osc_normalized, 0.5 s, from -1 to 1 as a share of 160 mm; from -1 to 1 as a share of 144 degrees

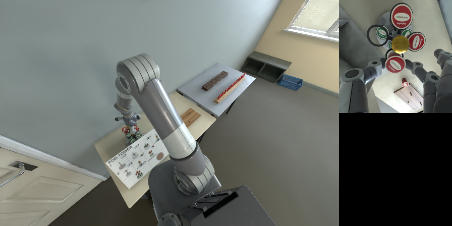R 552 181 1042, 6 -2 -100, 94 -34 7, 35, tips 0 -31 175, 30 94 176, 0 27 178, -30 95 176. Base. Camera 9 125 1818, 57 -26 -78, -41 -91 0

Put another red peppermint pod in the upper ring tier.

[0.000, 0.000, -0.105, 0.000, 0.000, 0.000, 0.73, 0.000, 0.000, 0.000, 0.000, 0.000, 0.000, 0.000, 0.000, 0.000, 0.000, 0.000, 0.000, 0.000, 0.000, 0.000]
